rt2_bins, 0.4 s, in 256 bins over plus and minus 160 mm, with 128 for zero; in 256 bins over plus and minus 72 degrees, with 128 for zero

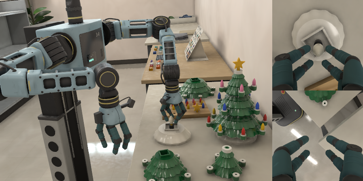R 343 -367 970, 0 0 -100, 87 -50 0, 36, tips 19 -26 131, 19 26 131, -19 26 131, -19 -26 131. L 427 89 847, 0 0 -100, -94 33 0, 30, tips 18 24 131, 19 -23 131, -19 -17 129, -19 17 129. Base. Camera 687 -1043 1406, -33 88 -33, 94 32 -9

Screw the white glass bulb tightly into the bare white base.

0 128 128 128 128 128 128 172 128 128 128 128 128 128 128 128 128 128 128 128 117 125 129 128 128 210 187 128 127 128 128 128 128 128 127 129 128 129 129 128 128 128
